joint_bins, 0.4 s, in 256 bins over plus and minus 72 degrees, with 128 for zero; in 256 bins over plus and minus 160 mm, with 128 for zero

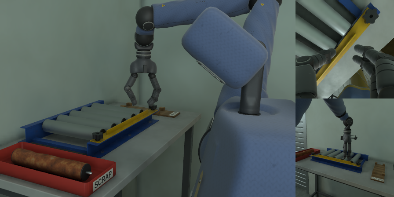R joints 18 140 -16 119 -70 44 -90, 415 -639 121, 0 1 -100, -93 -38 0, 44, tips 0 -34 176, 15 33 178, -15 32 178. Torso joints 368. Base. Camera 118 646 416, 20 -96 -21, -98 -22 3

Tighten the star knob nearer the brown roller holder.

126 133 114 119 134 129 56 73 128 128 128 128 128 128 128 128 128 128 128 128 128
